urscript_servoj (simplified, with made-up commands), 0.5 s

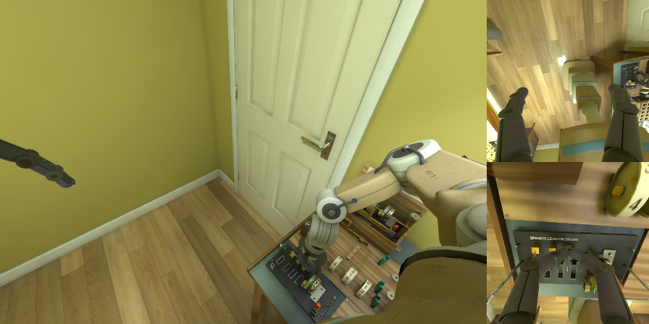R joints 58 57 -113 104 -43 -28 -61, 230 -370 29, 0 -1 -100, -99 -16 0, 0, tips 0 -6 143, 0 9 144. L joints 148 3 -133 80 -65 63 -112, 399 162 530, 0 0 -100, 0 -100 0, 126, tips 0 75 146, 0 -74 147. Torso joints 669. Base. Head -30 40. Camera 85 -41 740, 66 -38 -64, -50 -87 0
right: servoj([1.0110, 0.9921, -1.9656, 1.8075, -0.7565, -0.4832, -1.0603])
right: rq_move(255)
right: set_thumb([0.000, -0.006, 0.143])
right: set_index([0.000, 0.009, 0.144])
left: servoj([2.5790, 0.0445, -2.3292, 1.3980, -1.1432, 1.0982, -1.9527])
left: rq_move(0)
left: set_thumb([0.000, 0.075, 0.146])
left: set_index([0.000, -0.074, 0.147])
set_torso([0.669])
set_base([0.000, 0.000, 0.0000])
set_head([-0.5195, 0.7003])

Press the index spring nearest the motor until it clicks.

right: servoj([1.0182, 1.0031, -1.9598, 1.8382, -0.7758, -0.4913, -1.0435])
right: set_thumb([0.000, 0.008, 0.137])
right: set_index([0.000, -0.018, 0.131])
left: servoj([2.5849, 0.0492, -2.3263, 1.4050, -1.1453, 1.0978, -1.9518])
set_base([0.000, 0.000, -0.0004])
set_head([-0.5176, 0.6998])
